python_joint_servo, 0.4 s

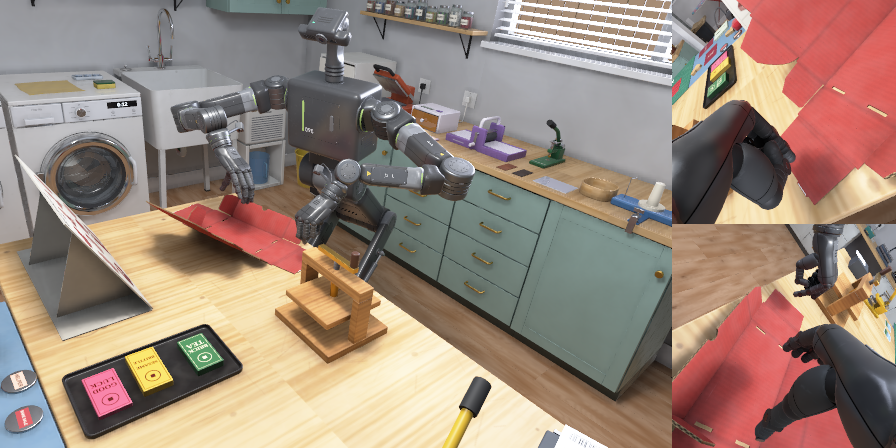R joints 78 34 -67 103 89 -70 -27, 461 -36 906, 10 -2 -99, 1 100 -2, 93, tips 15 -8 124, 21 100 126, 4 100 125, -12 100 122, -28 100 105. L joints 64 65 -68 124 48 -61 45, 461 222 842, 4 -2 -100, -95 31 -5, 0, tips 21 -45 81, 18 -47 124, 6 -44 75, -10 -40 66, -22 -39 60. Torso joints 231. Base. Camera 1471 888 1522, -77 -44 -46, -53 84 10
right.servo_j([1.360, 0.599, -1.173, 1.803, 1.548, -1.229, -0.477])
right.gripper.move(0.093)
right.move_thumb(0.015, -0.008, 0.124)
right.move_index(0.021, 0.100, 0.126)
right.move_middle(0.004, 0.100, 0.125)
right.move_ring(-0.012, 0.100, 0.122)
right.move_little(-0.028, 0.100, 0.105)
left.servo_j([1.113, 1.140, -1.187, 2.171, 0.846, -1.061, 0.790])
left.gripper.move(0.000)
left.move_thumb(0.021, -0.045, 0.081)
left.move_index(0.018, -0.047, 0.124)
left.move_middle(0.006, -0.044, 0.075)
left.move_ring(-0.010, -0.040, 0.066)
left.move_little(-0.022, -0.039, 0.060)
torso.move(0.231)
base.move(0.000, 0.000, 0.000)

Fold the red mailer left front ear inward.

right.servo_j([1.278, 0.622, -1.200, 1.805, 1.507, -1.140, -0.516])
right.gripper.move(0.084)
right.move_thumb(0.015, -0.004, 0.124)
right.move_index(0.021, 0.096, 0.126)
right.move_middle(0.004, 0.096, 0.125)
right.move_ring(-0.012, 0.097, 0.122)
right.move_little(-0.028, 0.097, 0.106)
left.servo_j([1.009, 1.423, -1.231, 2.286, 1.087, -0.566, 0.295])
left.move_thumb(0.021, -0.044, 0.080)
left.move_index(0.017, -0.048, 0.125)
left.move_middle(0.006, -0.043, 0.075)
left.move_little(-0.022, -0.039, 0.059)
